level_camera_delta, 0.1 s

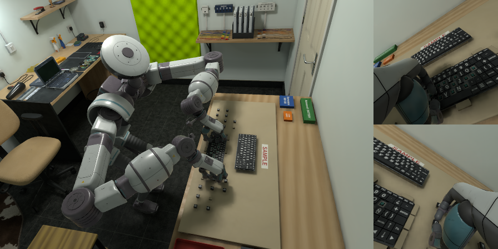R 19 943 687, 0 100 0, 94 0 -33, 0, tips 24 43 134, 27 72 136, 9 55 79. L 40 945 936, -6 100 0, -99 -6 15, 4, tips 24 -40 133, 27 -75 133, 9 -54 93. Camera 964, -7 65 76, 99 11 0

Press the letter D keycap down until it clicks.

R501500499500500500499t501505498i501495498m500499500 L499496503501500501501t500500500i499497503m500500499
